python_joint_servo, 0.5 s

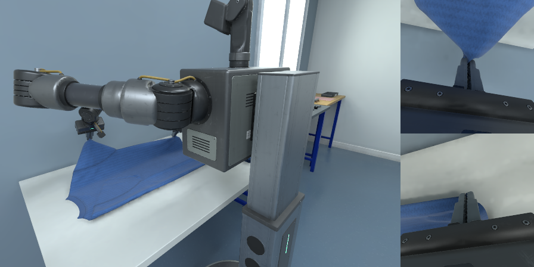R joints 83 30 -100 94 -56 -40 -36, 665 -205 92, 62 0 -79, 0 -100 0, 3. L joints 98 39 -107 92 -49 -25 134, 711 280 192, 66 -5 -75, 7 100 0, 3. Torso joints 745. Base. Camera -338 569 531, 66 -67 -33, -71 -70 -1
right.servo_j([1.448, 0.532, -1.743, 1.642, -0.971, -0.701, -0.624])
right.gripper.move(0.003)
left.servo_j([1.707, 0.680, -1.871, 1.611, -0.849, -0.437, 2.337])
left.gripper.move(0.003)
torso.move(0.745)
base.move(0.000, 0.000, 0.000)

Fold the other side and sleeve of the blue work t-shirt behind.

right.servo_j([1.417, 0.502, -1.758, 1.521, -0.873, -0.666, -0.731])
right.gripper.move(0.000)
left.servo_j([1.590, 0.568, -1.907, 1.310, -0.663, -0.362, 2.172])
left.gripper.move(0.000)
torso.move(0.746)
